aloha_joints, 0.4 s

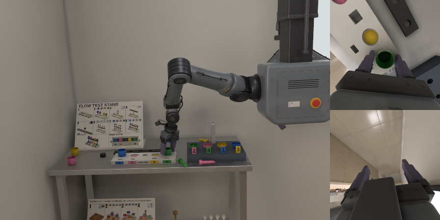R joints 127 -20 -108 117 -72 46 135, 214 -22 146, -11 -57 -81, 98 -18 0, 94. L joints 52 127 -88 127 -42 -9 -50, 186 602 43, 20 17 -97, 64 -77 0, 57. Torso joints 398. Camera -1440 618 606, 98 -1 -20, -2 -100 -5
[0.902, 2.210, -1.540, 2.216, -0.724, -0.160, -0.872, 0.61, 2.219, -0.354, -1.887, 2.035, -1.263, 0.809, 2.348, 1.00, 0.398]

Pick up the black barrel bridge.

[0.900, 2.219, -1.532, 2.223, -0.730, -0.155, -0.870, 0.62, 2.219, -0.354, -1.886, 2.036, -1.263, 0.810, 2.348, 1.00, 0.398]
